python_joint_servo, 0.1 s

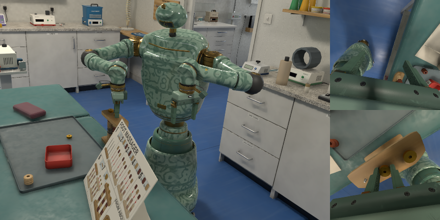R joints 94 17 -86 94 120 -113 -23, 497 -34 874, 0 -1 -100, -68 -73 0, 26. L joints 97 63 -75 113 135 -124 -19, 468 308 946, 0 0 -100, 92 -39 0, 95. Torso joints 237. Base. Camera 1546 873 1463, -79 -48 -37, -55 83 8
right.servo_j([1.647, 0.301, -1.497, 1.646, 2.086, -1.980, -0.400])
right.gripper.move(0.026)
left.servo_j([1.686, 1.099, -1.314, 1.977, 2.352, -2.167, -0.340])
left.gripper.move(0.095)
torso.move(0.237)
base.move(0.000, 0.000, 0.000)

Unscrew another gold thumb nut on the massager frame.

right.servo_j([1.594, 0.294, -1.434, 1.645, 2.078, -2.062, -0.825])
right.gripper.move(0.020)
left.servo_j([1.686, 1.098, -1.315, 1.976, 2.353, -2.167, -0.340])
